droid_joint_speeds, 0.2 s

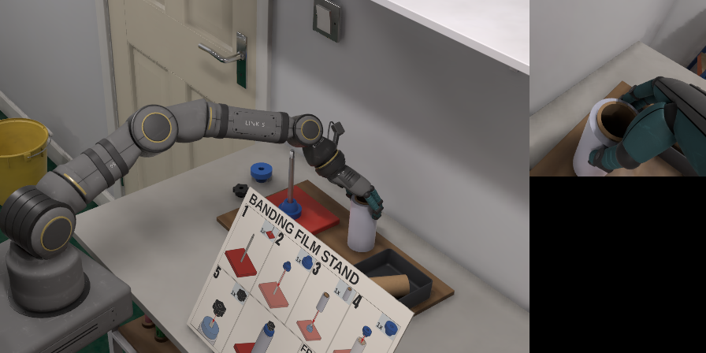R joints -1 66 -42 51 6 43 88, 662 -266 967, 39 -2 -92, -5 -100 0, 52, tips 13 7 104, 18 71 105, 3 72 105. Torso joints 589. Camera -574 -1113 2050, 61 56 -57, 68 -73 2

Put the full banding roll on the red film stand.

[0.00, -0.02, 0.00, -0.01, 0.00, 0.02, -0.01, 0.55, 0.000, 0.006, -0.005, 0.000, -0.009, -0.005, 0.004, -0.012, -0.002, 0.000]
